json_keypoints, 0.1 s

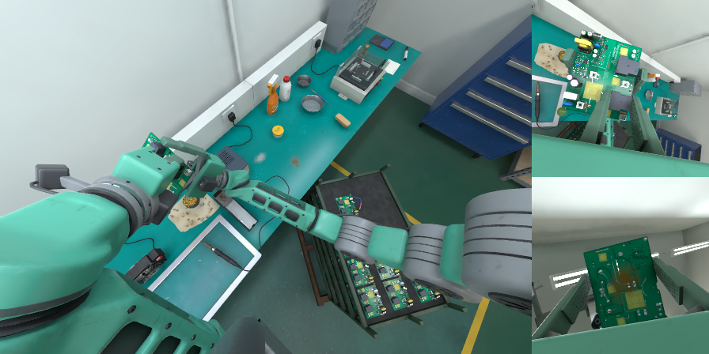R 500 -8 1279, 31 46 83, 4 87 -50, 104. L 457 -30 1299, 49 -45 -75, -4 -87 49, 30. Base. Camera 237 -42 1601, 24 -27 -93, -75 -66 0
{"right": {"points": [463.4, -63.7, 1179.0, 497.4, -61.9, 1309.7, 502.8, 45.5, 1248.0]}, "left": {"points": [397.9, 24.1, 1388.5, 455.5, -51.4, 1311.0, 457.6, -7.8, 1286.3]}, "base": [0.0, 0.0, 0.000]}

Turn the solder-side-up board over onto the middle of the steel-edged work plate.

{"right": {"points": [460.6, -66.7, 1172.5, 494.7, -64.9, 1303.2, 500.1, 42.5, 1241.5]}, "left": {"points": [398.0, 26.2, 1392.0, 456.3, -36.2, 1307.1, 457.1, -18.8, 1297.2]}, "base": [0.0, 0.1, 0.000]}
